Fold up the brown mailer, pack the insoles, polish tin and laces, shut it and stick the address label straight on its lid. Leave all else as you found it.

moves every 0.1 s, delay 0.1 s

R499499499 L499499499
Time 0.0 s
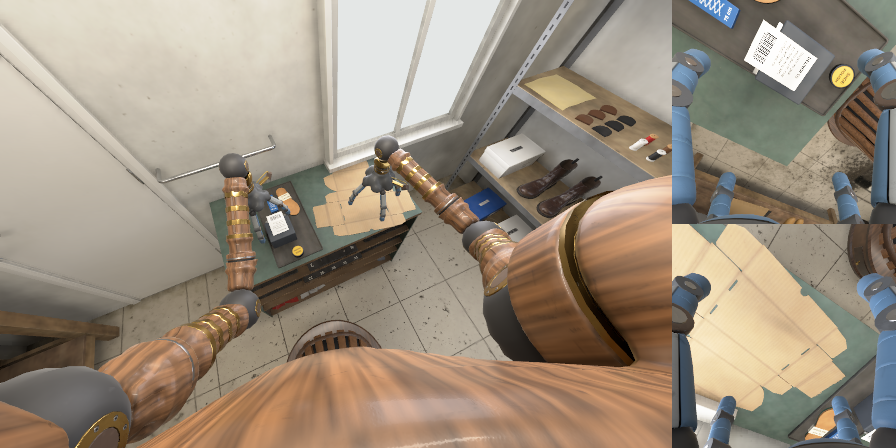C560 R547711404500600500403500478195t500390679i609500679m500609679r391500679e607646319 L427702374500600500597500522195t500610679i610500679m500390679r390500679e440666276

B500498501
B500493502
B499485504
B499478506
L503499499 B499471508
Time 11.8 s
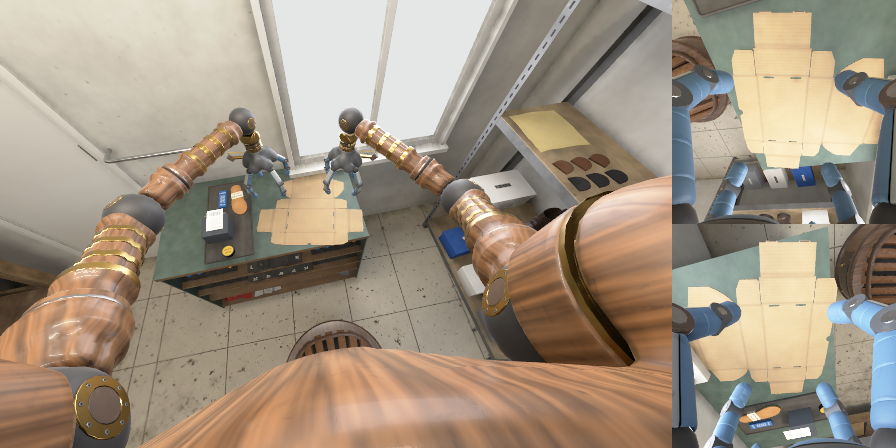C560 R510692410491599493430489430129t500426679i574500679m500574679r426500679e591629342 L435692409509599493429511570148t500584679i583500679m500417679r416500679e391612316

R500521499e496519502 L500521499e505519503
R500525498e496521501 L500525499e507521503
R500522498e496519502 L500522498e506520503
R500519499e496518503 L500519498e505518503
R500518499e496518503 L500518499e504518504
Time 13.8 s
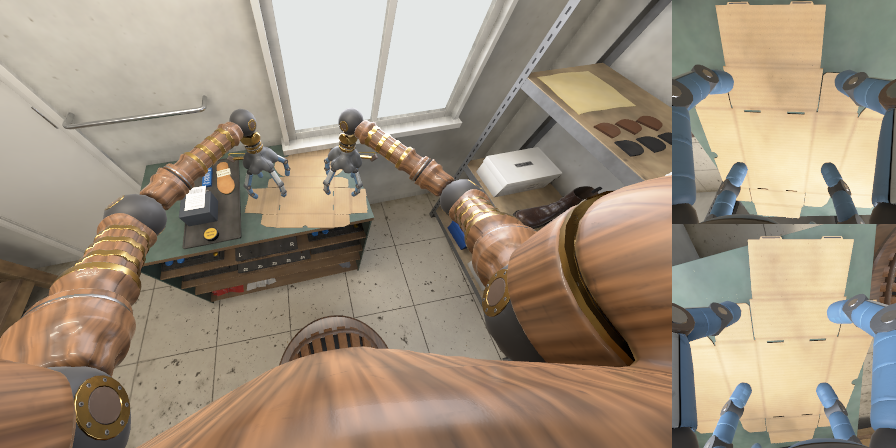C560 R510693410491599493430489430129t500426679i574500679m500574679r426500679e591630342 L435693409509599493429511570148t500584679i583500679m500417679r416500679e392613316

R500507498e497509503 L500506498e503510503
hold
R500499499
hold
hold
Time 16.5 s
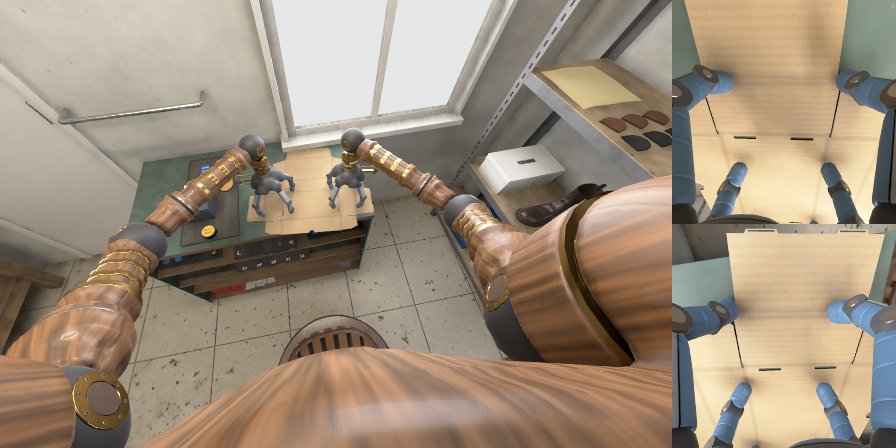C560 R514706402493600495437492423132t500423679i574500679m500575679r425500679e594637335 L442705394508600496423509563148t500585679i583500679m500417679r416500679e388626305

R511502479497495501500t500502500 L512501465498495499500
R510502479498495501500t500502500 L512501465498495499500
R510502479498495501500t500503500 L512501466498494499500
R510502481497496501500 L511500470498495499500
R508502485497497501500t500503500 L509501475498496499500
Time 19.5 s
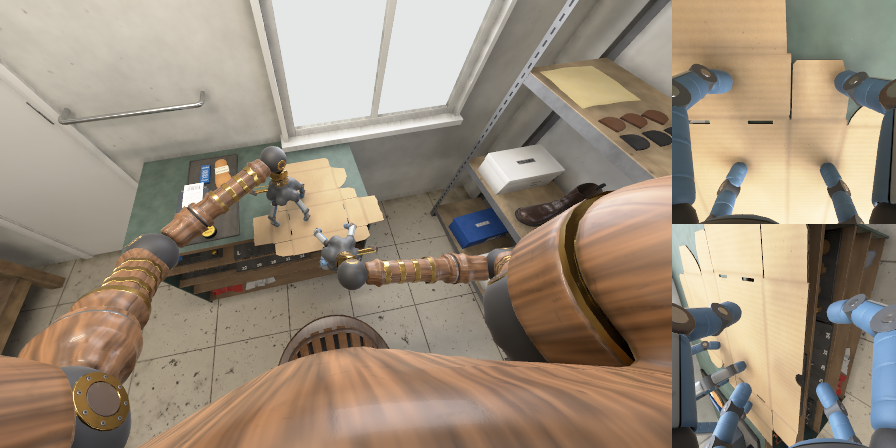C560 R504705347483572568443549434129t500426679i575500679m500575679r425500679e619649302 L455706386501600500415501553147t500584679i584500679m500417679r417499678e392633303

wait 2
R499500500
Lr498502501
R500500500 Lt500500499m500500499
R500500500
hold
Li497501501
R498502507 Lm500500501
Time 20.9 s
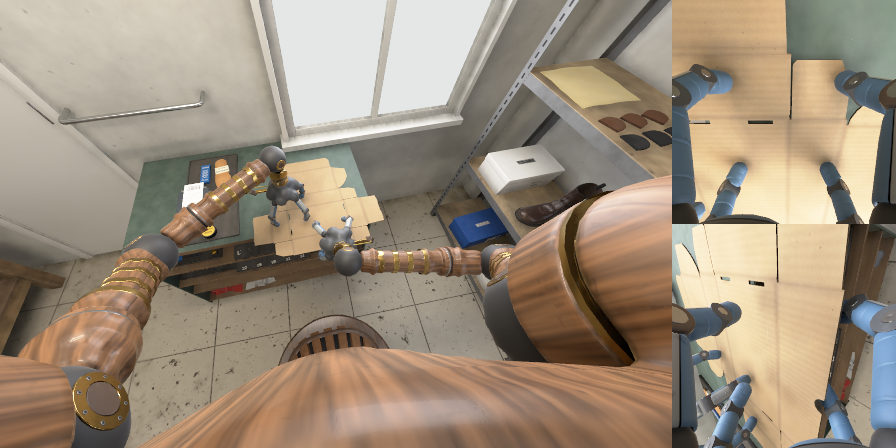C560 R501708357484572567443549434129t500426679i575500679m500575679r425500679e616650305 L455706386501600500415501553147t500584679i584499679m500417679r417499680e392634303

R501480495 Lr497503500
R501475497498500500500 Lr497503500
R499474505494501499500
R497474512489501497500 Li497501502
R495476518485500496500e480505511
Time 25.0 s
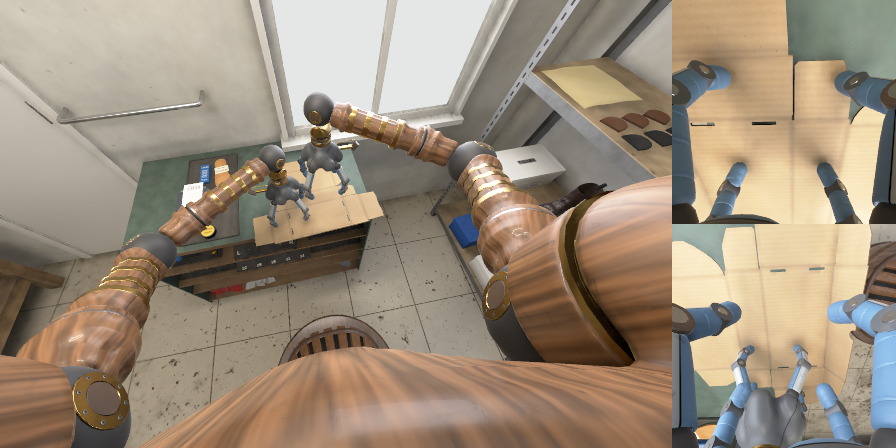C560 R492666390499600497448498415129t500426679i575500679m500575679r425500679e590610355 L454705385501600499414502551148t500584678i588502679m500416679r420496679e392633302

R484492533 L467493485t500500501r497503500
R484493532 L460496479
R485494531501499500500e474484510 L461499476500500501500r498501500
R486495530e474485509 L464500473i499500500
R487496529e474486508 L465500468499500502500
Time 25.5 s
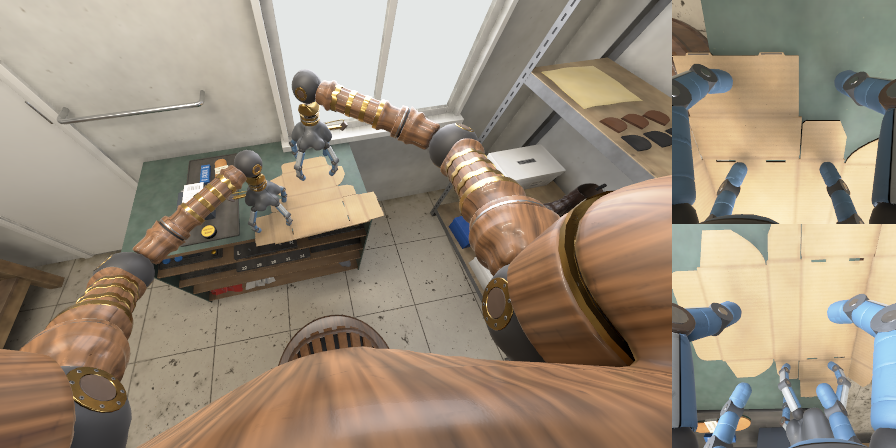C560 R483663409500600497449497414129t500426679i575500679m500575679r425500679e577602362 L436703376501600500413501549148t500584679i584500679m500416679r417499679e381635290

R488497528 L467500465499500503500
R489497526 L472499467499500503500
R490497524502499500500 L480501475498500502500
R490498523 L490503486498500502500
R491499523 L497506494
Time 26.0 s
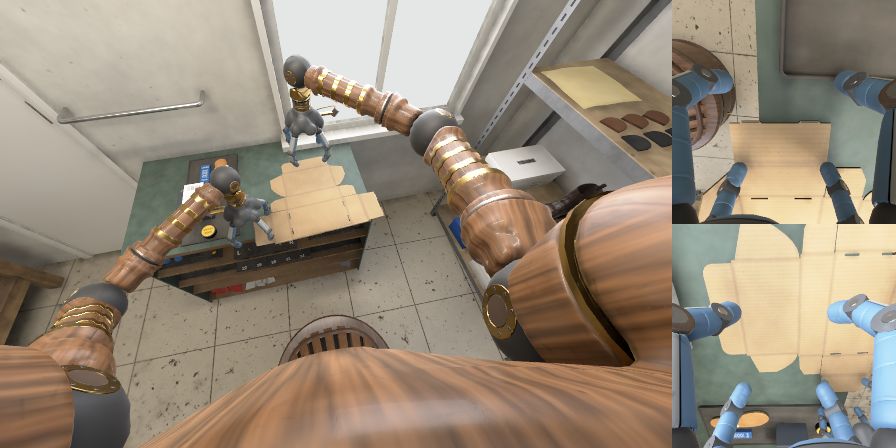C560 R476661424500600497450498414129t500426679i575500679m500575679r425500679e564595365 L421704360497600499413498549148t500584679i584500679m500416679r417500679e370637272

R493499521501500501500 L500510498
R494498518 L501509499501500501500
R494499517501499500500 L501506497502500501500r499501500
R493500516 L501505497504500501500
R494500515 L501504497507500502500e497502490
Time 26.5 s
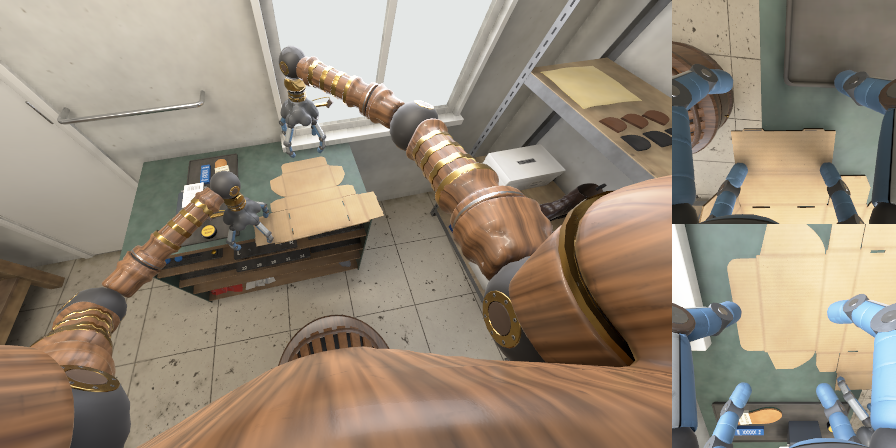C560 R472661435500600497450497413129t500426679i575500679m500575679r425500679e550590366 L420706359496600501413496549148t500584679i584500679m499417678r417499679e370638270

R496499513 L502503496510499504500r499501499
R497499512 L502502495512499505500
R497501510 L502502495514500505500r499502500
R498505508501499500500 L502501495514500506500
R499514507 L502501495513499506500
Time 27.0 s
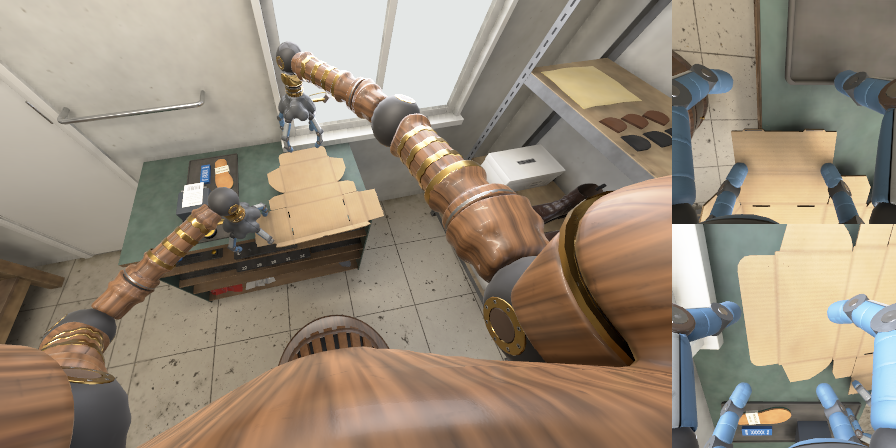C560 R469661442500600497451498413129t500426679i575500679m500575679r425500679e539586365 L421705358493597522413483547147t500584679i584500679m499417678r416500678e367641258

R499525505 L502502496512499506500
R500528503 L502502497510499505500
R501523503 L501502499507499504500m501498501
R501518502 L501503500504500503500r500501501
R501516500 Lm501497501
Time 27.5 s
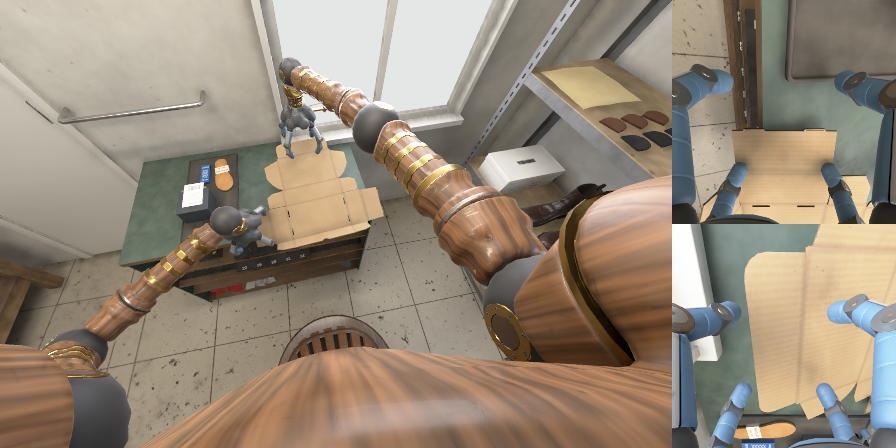C560 R468674446500600497451498413129t500426679i575500679m500575679r425500679e528589362 L421704357489592538414472542146t500584679i584500679m500418679r416500679e366642248

R500515500 L500503500501499503500
R500512499e464494486
R501508497e475497490 Lr500499500
R503504498e493501495 Lm501496501
R503503496e503503499 L501503501m502496501
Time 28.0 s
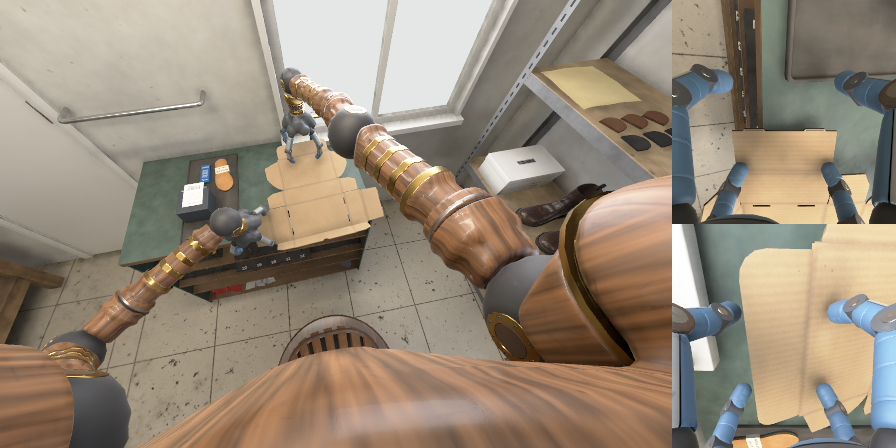C560 R468681447500600498451498413129t500426679i575500679m500575679r425500679e514587357 L422704357489592538414472542147t500584679i584500679m499418679r416500679e366642247

Re505502501
hold
hold
Lm501495500
Lr501500499
Re507502502 Lm501495500
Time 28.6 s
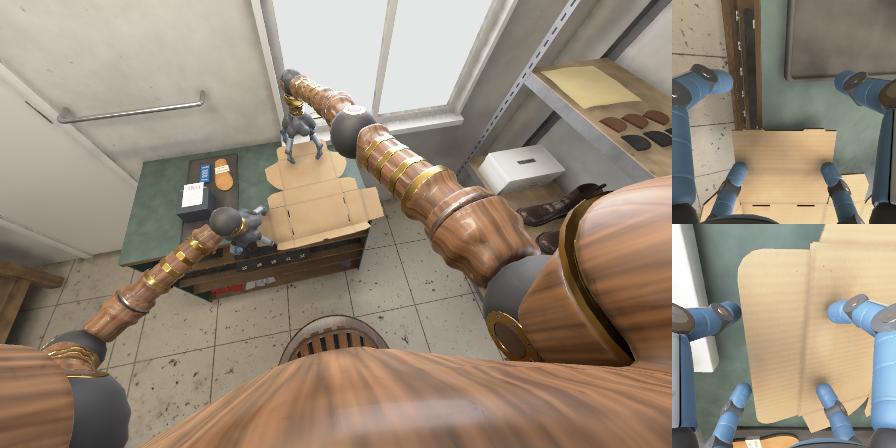C560 R468681447500600498451498413129t500426679i575500679m500575679r425500679e515588357 L422703357489592538414472542146t500584679i584500679m500418679r416500679e366642248

R503497494 Lm501495500
R505494491501500501500
R506492489502500501500 Lm502494500
R506489488
R504482487 Lr500500501
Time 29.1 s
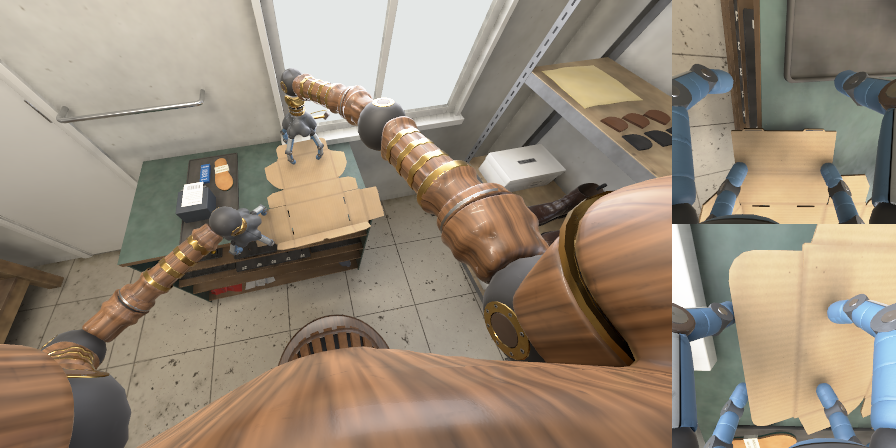C560 R469679443500600500451500413129t500426679i575500679m500575679r425500679e536587364 L421703357489592538414471542147t500584679i584500679m501417679r417500678e365642247

R504476486t500500499
R505472484 L500504501499499502500m500495500
R506470481 L500504502498499502500
R507470478 L500504502496499502500m500497501
R508472475 L500504503493499501500
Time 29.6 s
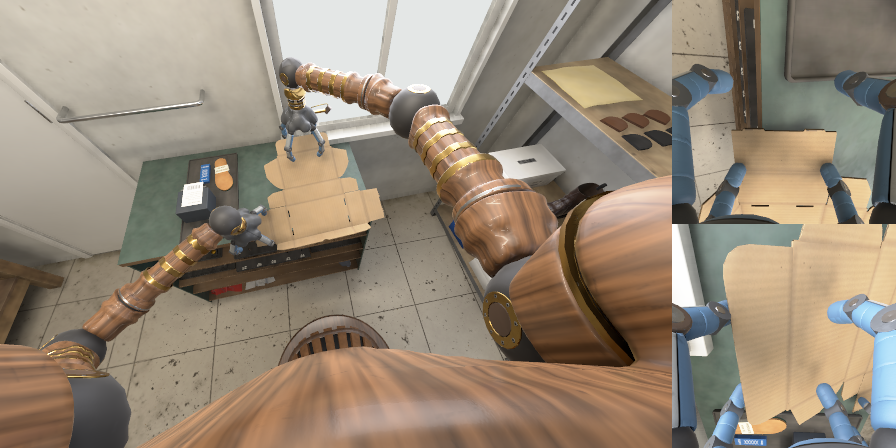C560 R471666436500600501451501413131t500424678i575500679m500575679r425500679e550582368 L421703357489592537414473543149t500584679i584500679m501415679r416499679e366642248

R509474471t500502500 L499505504490499500500m500497501
R509477468 L499506505488499500500m499497500
R510481465e525493500 L499506505487499500500r501502501
R511485463e525494499 L499507505486499500500m499498500
R512488460t500502501e526496498 L499507505486499500500
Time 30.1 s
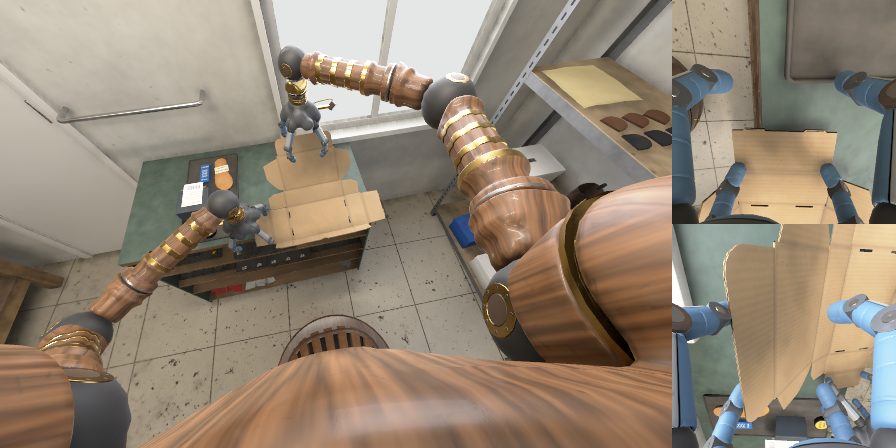C560 R475653420499600501451501413130t500425678i575500679m500575679r425499679e567577369 L421704358493598520413484547149t500584679i584500679m501415679r416499679e367640258

R512491458r500501499 L500507504487499500500r502503501
R512492456 L500508503490499501500m499499500
R511493457r501502499 L500509502494499502500
R511494462r501502500e516500497 L501508500497499502500
R510495464t500499500e515498497 Lm498501501r502503500
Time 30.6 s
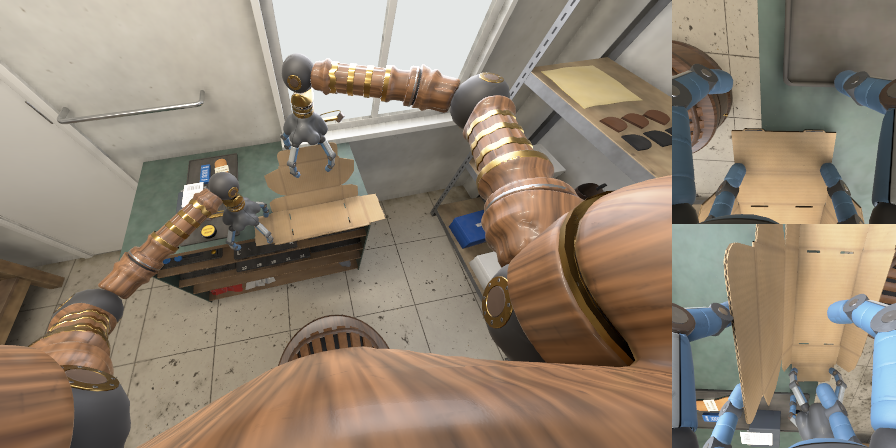C560 R481648398499600501451501413129t500426679i575500679m500575679r425499678e582577367 L420706360497600502413496549150t500584679i584500679m501414678r416499679e369638269

R511497460e516502496
R512499455e514503496 Lm498501501
R513503454e516506495 Lm498502501r502504500
R512507454r502501501e513508495
R512510455r503501501e511510495 Lt500499500m497502501
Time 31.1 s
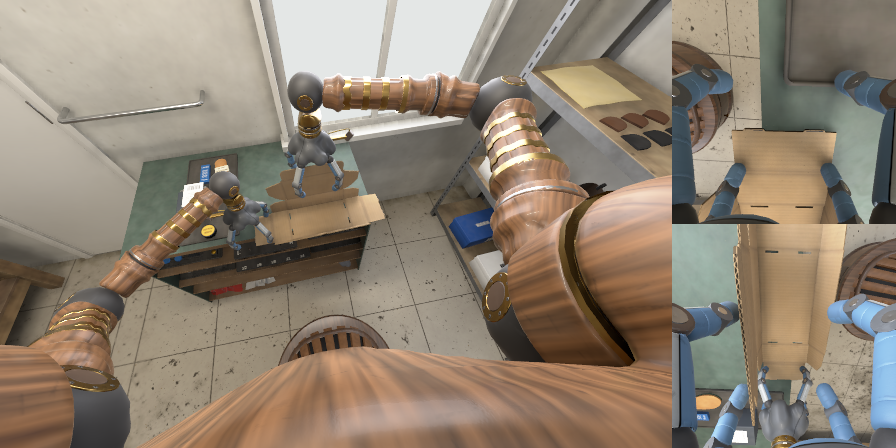C560 R488647375499600501451500413129t500426679i575500679m500575679r424501678e592577365 L420705360497600501413496549150t500584679i584500679m501415679r416499679e369638270

R512514456e510512495
R512519457e507513495 Lm497503501r502502501
R510518465r503500500e506514495
R505509481e502507498
Rr503499500e499502500 Lm497504501
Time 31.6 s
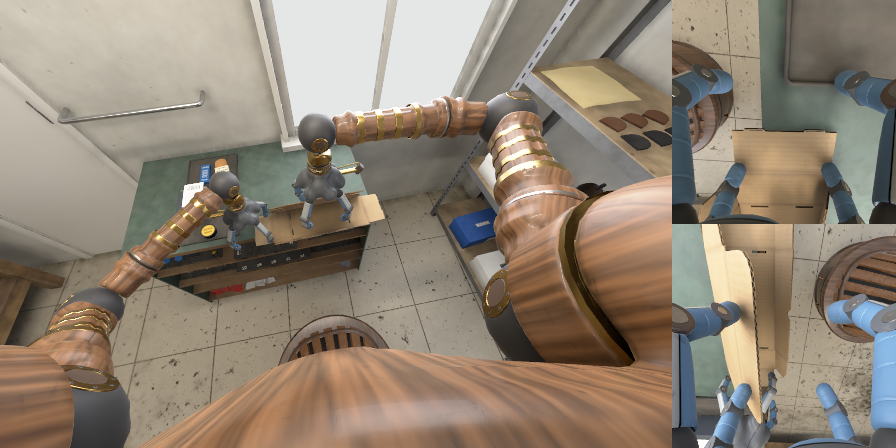C560 R494656351499600501451500413129t500426679i575500679m500575679r425501679e598584362 L420706360497600501413497549149t500584678i584500679m501415679r416501679e369638270

hold
hold
R504512484 Lm496505501r503501501
R509524469
R509527468
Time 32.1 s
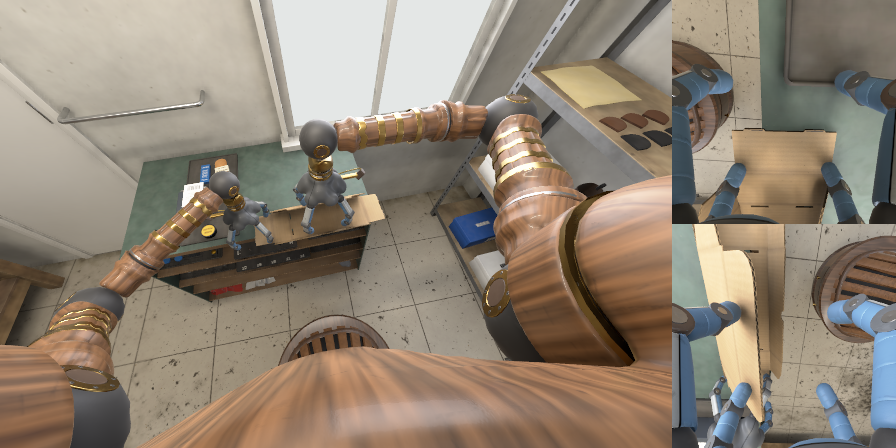C560 R496660346499600500451500413129t500426679i575500679m500575679r426500679e599588361 L420706360497600501413497549149t500584678i584500679m501415679r416501679e369638270

R507523475r501500499 Lm496506501r503501500
R504514486
Rr501501499 Lt500498501
R500500499 Lm496507501r503500500
R500498501
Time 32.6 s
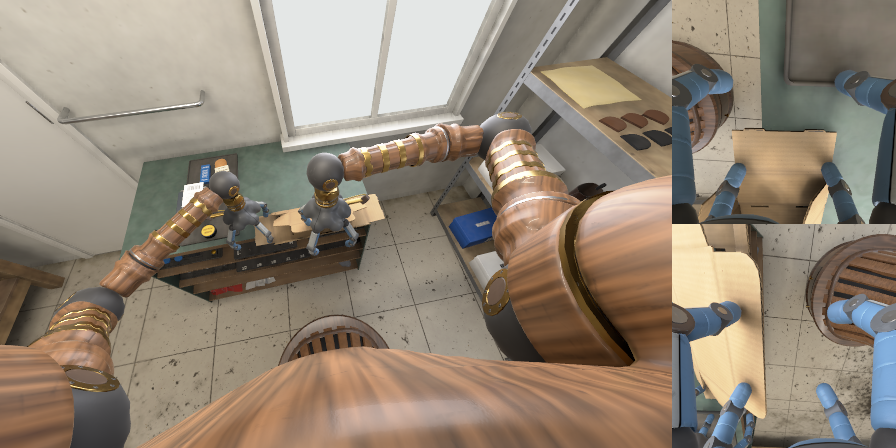C560 R498668338499600500451500413129t500426679i575500679m500575679r426500678e600592359 L420706360497600501413497549149t500584678i584500679m501415679r416501679e369638270

R497488511
R494477523r500501501 Lt500498501m495508501
R491472533
R489471539r499500501e493476508 Lm495508502
R488473543 Lr503500501
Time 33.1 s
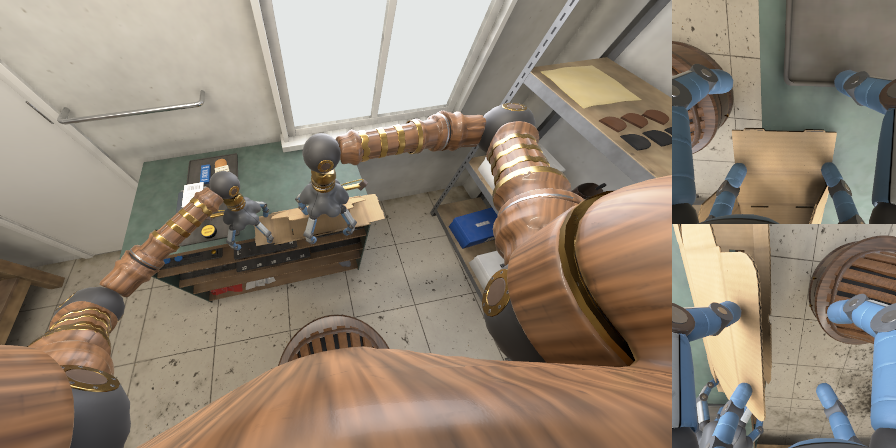C560 R495658349499600500451500413129t500426679i575500679m500575679r426500679e598584362 L420705360496600501413496549148t500584679i584500679m499416678r416501679e369638270

R487476545
R487482547 Lr503500501
R487487549e485489506 Lm498506501
R486493550e483492506
R486499551e480496506 Lm499506500r503500500
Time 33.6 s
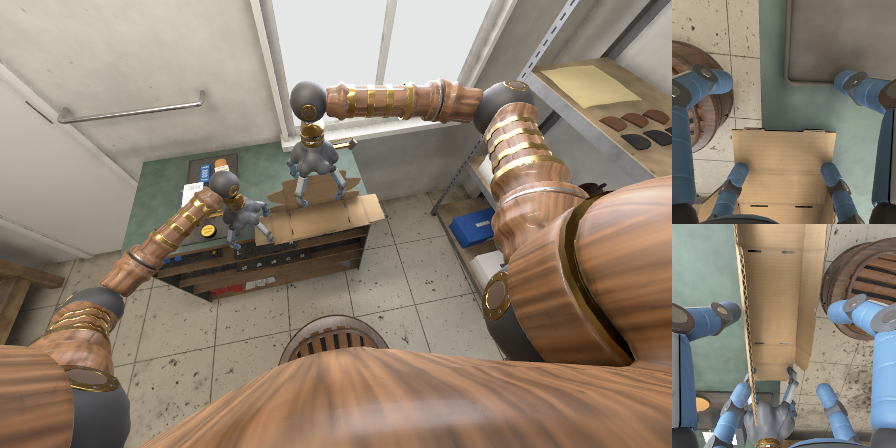C560 R488648372500600499451499413129t500426679i575500679m500575679r426500679e592578365 L420705360497600501413497549147t500584679i584500679m498417679r417500679e369638270

R486502551e477498506 Lt500498500
R486503551e475498506 Lr503499500
R486507550e474500505 L501506499m500506501
R487511548e470503505 L500503499
R489514542e473506503 L500499499r502500500
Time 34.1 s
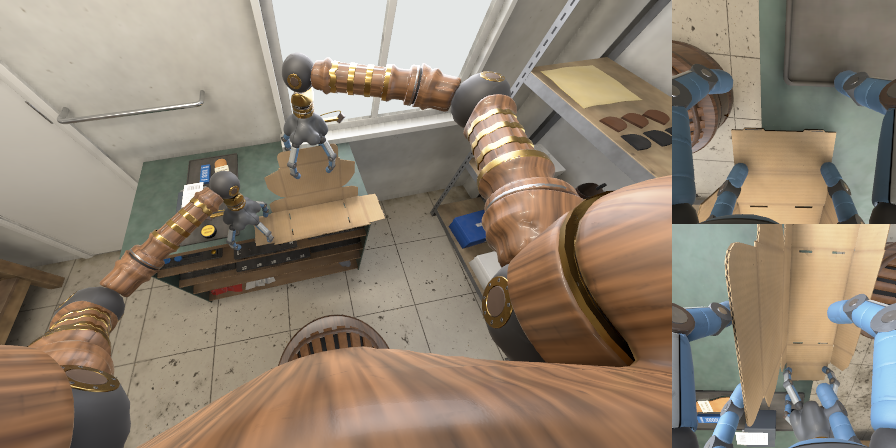C560 R481649400500600498451498413129t500426679i575500679m500575679r426500679e580576368 L420705360496600501413496549147t500583679i584500679m499417679r417500679e369638270

R492514534e476507502 L501496499499500501500
R496508518e486503501 L501496499m501503501r499500500
R500503504 Lt500501500m501497500r498500500
R502500498 Lm501495499
Lm501495499
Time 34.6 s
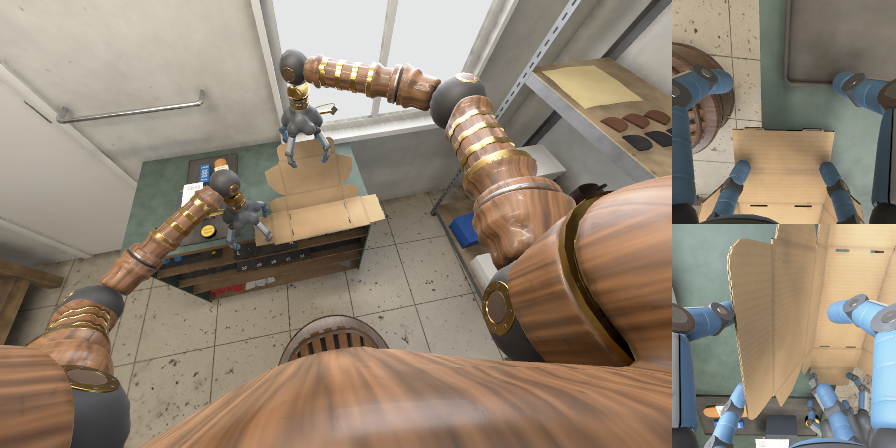C560 R477654415500600499451499413129t500426679i575500679m500575679r426500679e571577368 L421704359496600500413496549141t500582679i584500679m499421680r418500679e369637270

hold
L501500500t500501500
R501501499 L502500500
L502500500
hold
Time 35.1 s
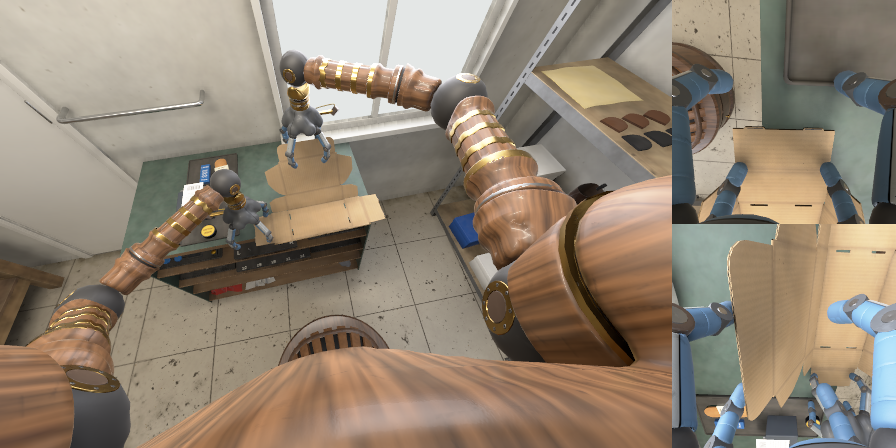C560 R477654415500600500451500413129t500426679i575500679m500575679r426500679e571578368 L421704359495600500413496549147t500583679i584500679m500417679r417500679e369637270

L501499500
hold
hold
R498497509t500505500i495500500m500495500r505500500 L501496499t500505500i504500500m500495500r494500500
R495491517t500510500i490500500m500489500r510500500 L501492499t500510500i510500500m500489500r489500500
R496477512500501499500t500511500i488500500m500488500r512500500 L500490499499500500500t500515500i515500500m500484500r484500500
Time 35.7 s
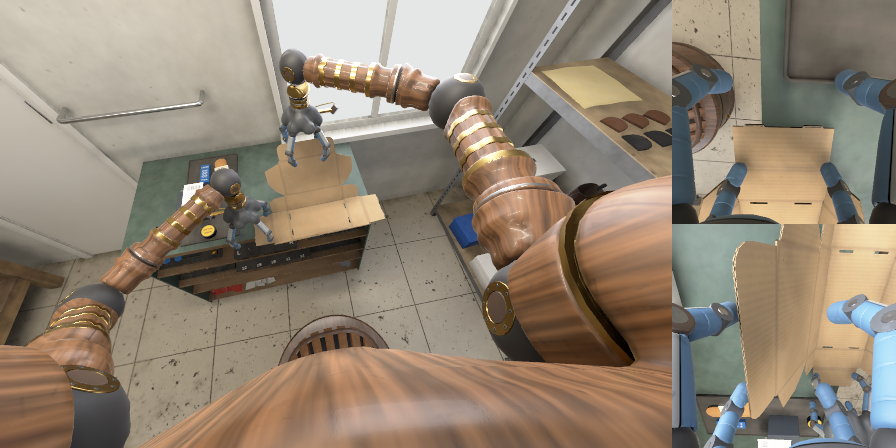C560 R476653418499600500451499413125t500428679i573500679m500573679r428500679e570578368 L421703360495600500413496549152t500586679i586500679m500415679r415500679e369637271

R499466502t500512500i488500500m500488500r512500500 L499491499t500514500i518500500m500482500r483500500
R503472494501500500500t500512500i488500500m500488500r512500500e503485501 L499493499t500516500i517500500m500483500r483500500
R508488486t500513500i488500500m500488500r513500500 L500496498500502500500
R513497474t500506500i489500500m500489500r511500500 L500498499500503500500
R518499463t500506500i494500500m500495500r506500500 L499499500500503500500t500502500m500499500
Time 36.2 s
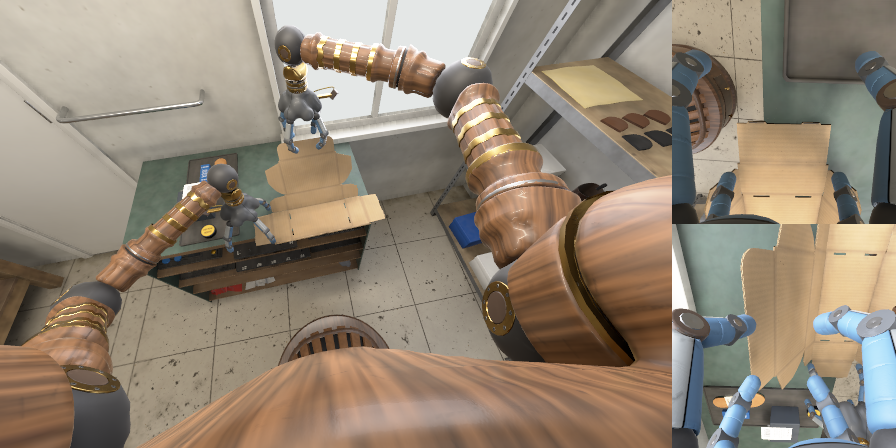C560 R477642416500600500451501413088t500447679i555500679m500554679r446500679e570571369 L420700359496600499414497551195t500609679i609500679m500390679r391500679e368635272

R522499456t500502500i499500500m500499500e533502495 L498500500500503499500
R523499452t500513496i485500495m500485495r516500495 L498500501500503499500
R523499452t500501500i498500500m500498500r502500500 L497499501500503500500
R522499457t500499500r499500500 L496499501500504500500
R518500469e520503494 L495500502500503499500
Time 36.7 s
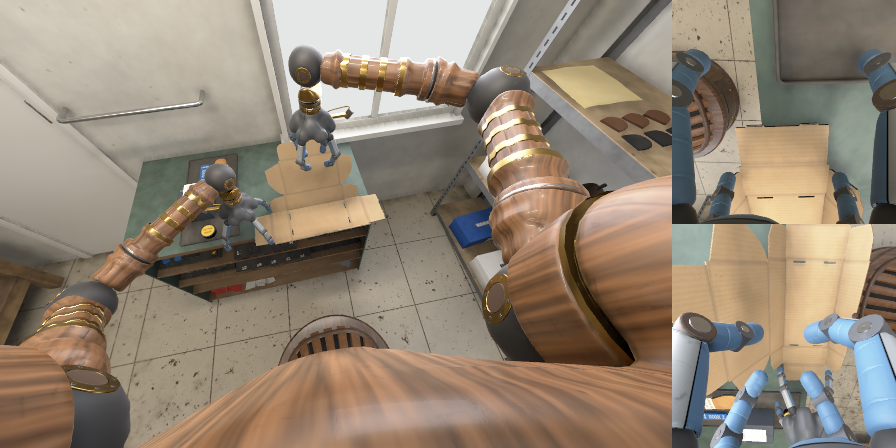C560 R489642392500600501451501413070t500455678i544500677m500544677r457500678e588573366 L419700360496600499417498556195t500610679i610500679m500390679r390500679e367634272

R513502480e513501496 L495500502500503499500
R510509488e508505497 L495500503501503499500
R509518493 L495500503501503500500
R508528495 L494499503500503500500
R508536496 L494500503500504499500
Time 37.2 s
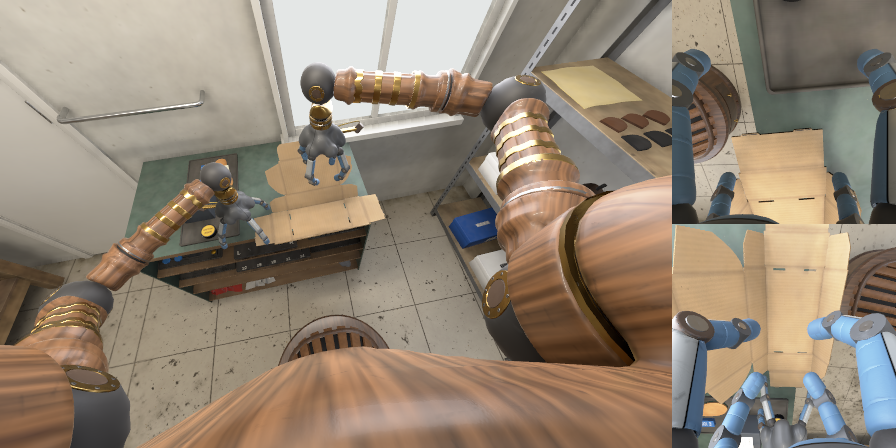C560 R495650384500600500451500413078t500451679i548500679m500549679r451500679e597578363 L415701362498600499421499561195t500610679i610500679m500390679r390500679e365632272

R508543496e504523495 L493500504500504499500
R507547497e502523495 L493500504500503500500
R505548498 L493500504501503500500
R504546498 L492500504501503499500
R503544498 L491501505500503499500
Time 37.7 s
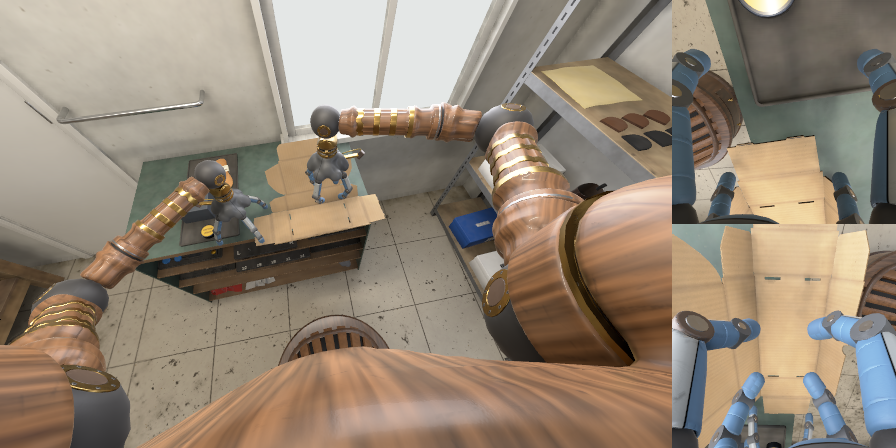C560 R498673383500600500451500413078t500451679i548500679m500549679r451500679e599588360 L412701364499600500425499566195t500610679i610500679m500390679r390500679e364631272

R501541499e496521495 L491501505500503500500
R501540499e494519496 L492501504500503500500
R501538499e493519496 L494500503500502499500
R500534498 L497500502
R501528499
